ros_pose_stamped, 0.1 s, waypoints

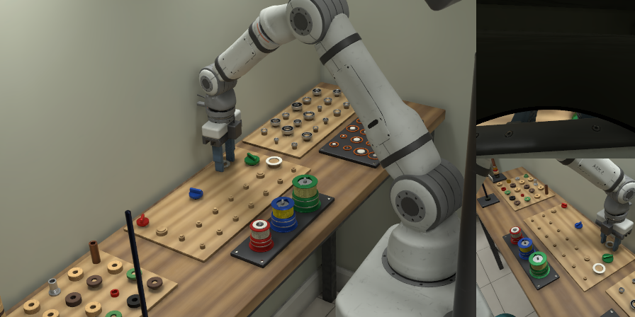R 616 -126 21, 1 0 -100, 6 -100 0, 43. Camera -362 1234 994, 49 -71 -50, -84 -53 -7
pose: {position: {x: 0.6159, y: -0.1262, z: 0.0213}, orientation: {x: 1.000, y: 0.030, z: 0.005, w: 0.001}}
gripper: {position: 0.0429}

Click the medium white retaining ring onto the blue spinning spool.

pose: {position: {x: 0.6156, y: -0.1262, z: 0.0219}, orientation: {x: 0.999, y: 0.033, z: 0.003, w: -0.001}}
gripper: {position: 0.0309}
